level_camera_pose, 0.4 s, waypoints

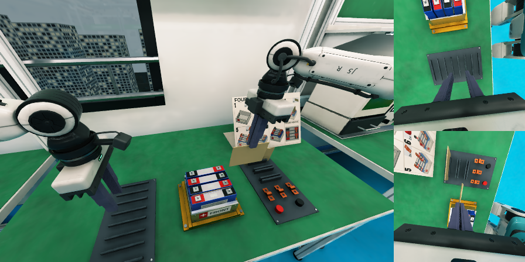R 187 290 338, -3 100 0, 23 0 -97, 2. L -224 354 185, 0 100 0, 23 0 -97, 38. Base. Camera 520, 0 58 82, 100 0 0
R547573335497600500523500403002 L444589296500600500523500403038 B500500500

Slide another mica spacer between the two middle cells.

R512571317493600498524500403000 L444588296
